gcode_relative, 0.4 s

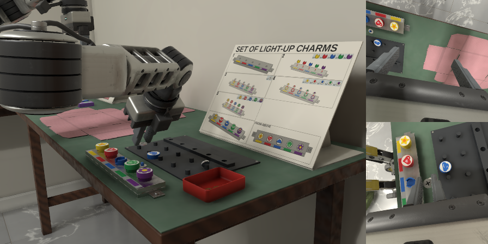R 447 -206 852, -2 64 -77, 100 3 0, 19. L 403 61 1021, 0 0 -100, 0 100 0, 110. Base. Camera 123 -877 1051, 53 82 -22, 84 -55 -3

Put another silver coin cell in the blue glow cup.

T1 G91 G1 X-40.4 Y12.5 Z-19.8 A0.1 B0.1 C-1.1 S16.0
